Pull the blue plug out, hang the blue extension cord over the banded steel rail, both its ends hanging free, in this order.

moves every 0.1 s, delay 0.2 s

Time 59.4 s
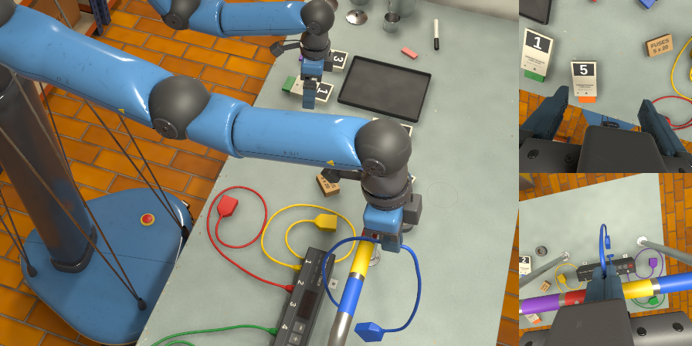C554 R550729382520598493464500407017e468690420 L529802531500600500483500402094e453755552

hold
hold
R499498500500500500540
R499494500499500499540
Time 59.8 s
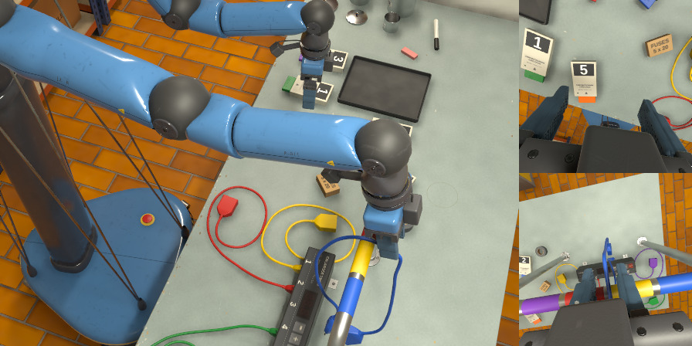C554 R550730382520598493464500407030e468690420 L529802531500600500483500402094e453755552

R499489500499500497540
R497483501498500494535
R494477502497500492500
R490474504496500490500
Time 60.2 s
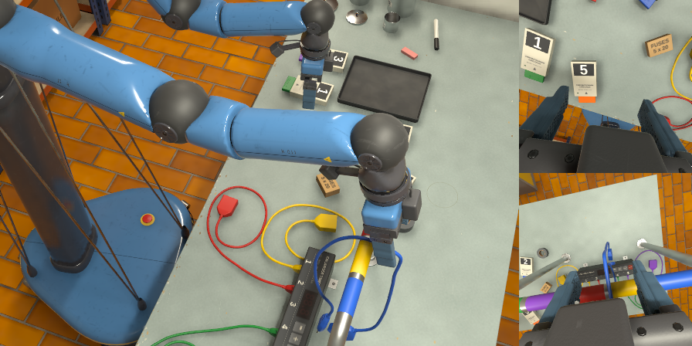C554 R549725382525596491464500407070e467695420 L529802531500600500483500402094e453755552

R485474506495500487500
R480478508495500486500
R477481509495500486500
R475482509495500485500
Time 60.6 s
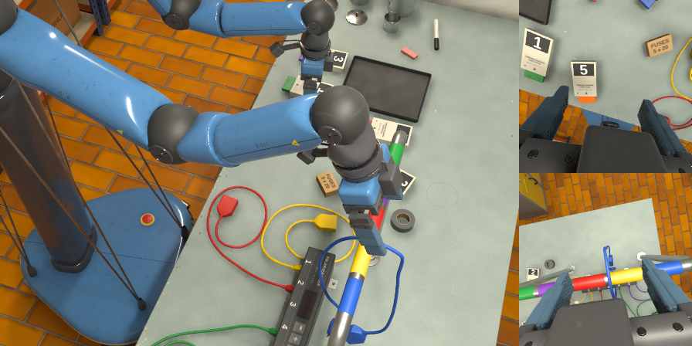C554 R543714385542589484464500407093e462712422 L529802531500600500483500402094e453755552

R474484509495500485500
R474485510494500485500
R476485509495500487500
R481487508496500489500
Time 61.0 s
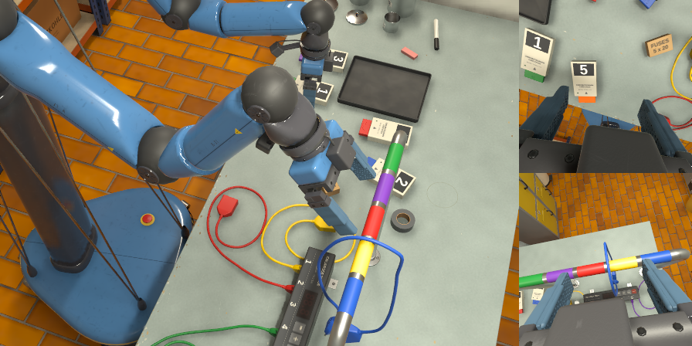C554 R531706389561575476464500407093e454727424 L529802531500600500483500402094e453755552

R486490506497500491500
R491494503498500494500
R495497501
R498499501
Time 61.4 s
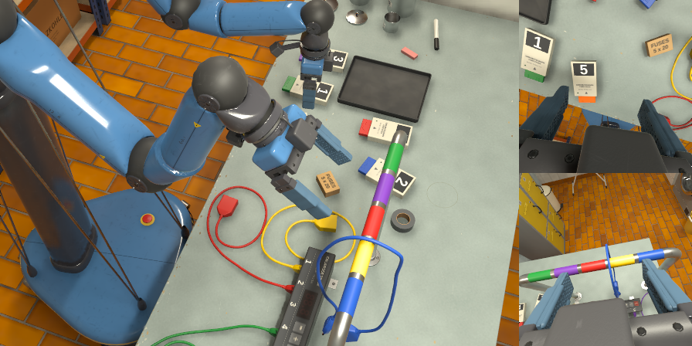C554 R525702391571565473464500407093e450734425 L529802531500600500483500402094e453755552

R500499501500499500500
hold
R499500500
hold
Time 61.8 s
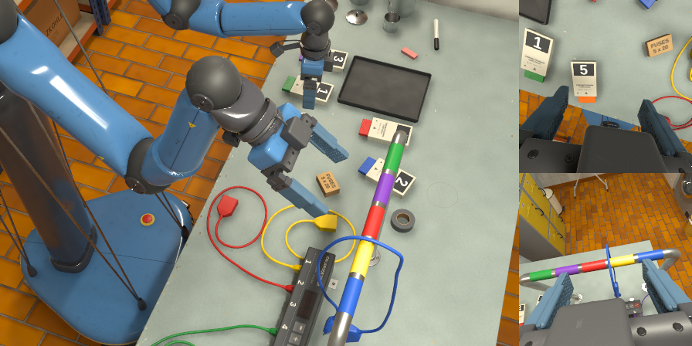C554 R524702392572564473465500406093e449735425 L529802531500600500483500402094e453755552

hold
hold
hold
hold
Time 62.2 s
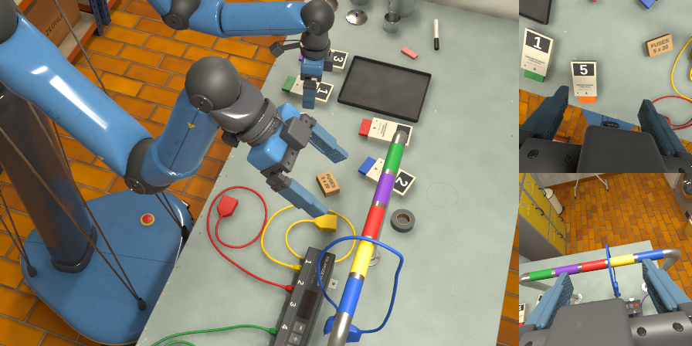C554 R524702392572564473465500406093e449735425 L529802531500600500483500402094e453755552

hold
hold
hold
hold
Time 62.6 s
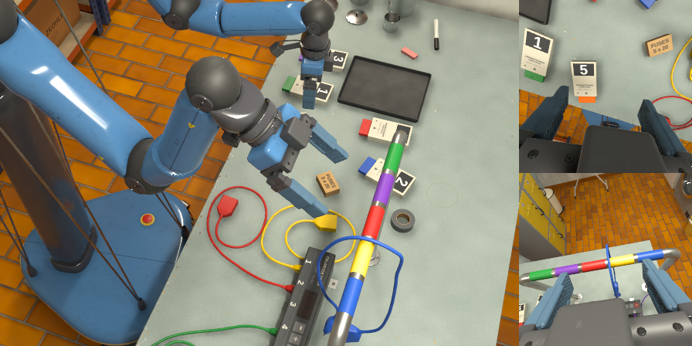C554 R524702392572565473465500406093e449735425 L529802531500600500483500402094e453755552

hold
hold
hold
hold
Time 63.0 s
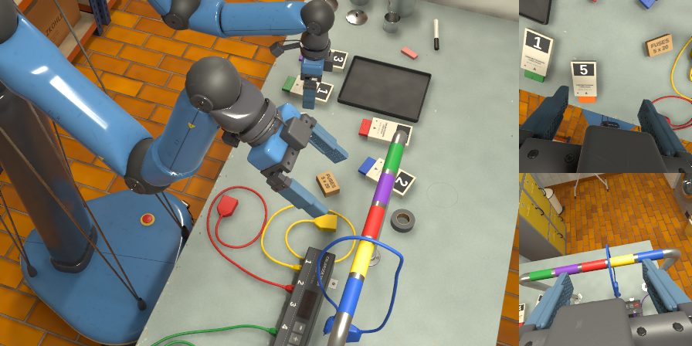C554 R524702392572565473465500406093e449735425 L529802531500600500483500402094e453755552

done
